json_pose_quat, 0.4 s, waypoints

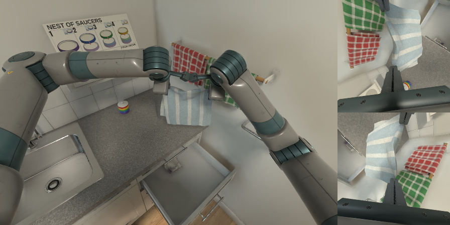R 705 -69 1308, 70 1 -72, 72 1 70, 2. L 704 121 1310, 70 1 -72, -72 -1 -70, 2. Base. Head 10 42. Camera 136 15 1672, 73 13 -67, 17 -99 0
{"right": {"position": [0.705, -0.069, 1.308], "rotation": [0.263, 0.652, 0.658, 0.268], "gripper": 0.002}, "left": {"position": [0.704, 0.121, 1.310], "rotation": [0.269, -0.660, 0.650, -0.263], "gripper": 0.002}, "base": [0.000, 0.000, 0.000], "head": [0.173, 0.734]}

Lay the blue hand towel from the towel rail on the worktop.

{"right": {"position": [0.706, -0.070, 1.308], "rotation": [0.263, 0.652, 0.659, 0.268], "gripper": 0.000}, "left": {"position": [0.705, 0.120, 1.309], "rotation": [0.268, -0.660, 0.650, -0.263], "gripper": 0.000}, "base": [0.045, -0.038, 0.180], "head": [0.171, 0.734]}
